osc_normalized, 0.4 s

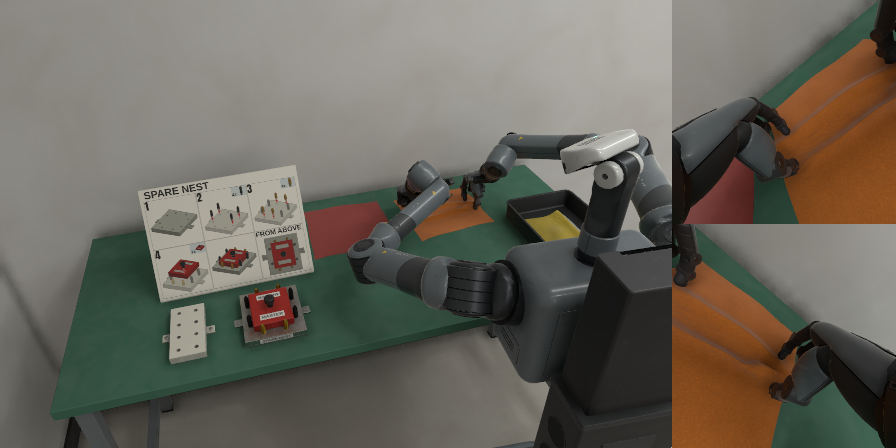R 718 -50 836, 1 0 -100, 100 8 1, 23, tips 17 19 123, 26 74 125, 6 44 72, -13 41 64. L 702 151 836, 0 0 -100, -100 -10 0, 24, tips 17 -19 123, 26 -75 125, 6 -44 72, -13 -41 64. Base. Camera -635 560 1778, 81 -10 -58, -16 -99 -6

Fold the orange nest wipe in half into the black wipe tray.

[0.000, 0.000, 0.000, 0.000, 0.000, 0.000, 0.55, 0.000, 0.000, 0.000, 0.000, 0.000, 0.000, 0.000, 0.000, 0.008, 0.000, 0.000, 0.000, 0.002, -0.004, 0.045, 0.000, 0.000, 0.000, 0.50, 0.000, 0.000, 0.000, 0.000, 0.000, 0.000, 0.000, 0.000, 0.010, 0.000, 0.000, 0.000, 0.000, 0.000, 0.000]
